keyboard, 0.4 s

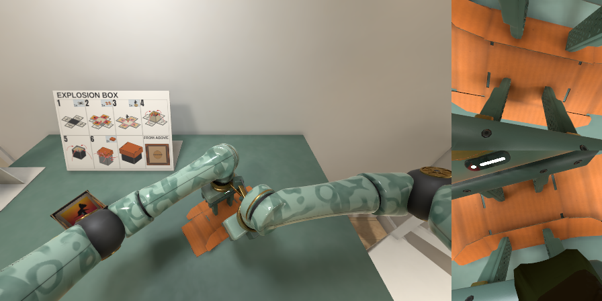R 30 502 248, -21 93 31, 83 0 56, 45. L -11 513 312, 0 100 1, -82 0 -57, 45. Base. Camera 1327, 0 66 75, 100 0 0

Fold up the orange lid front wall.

-
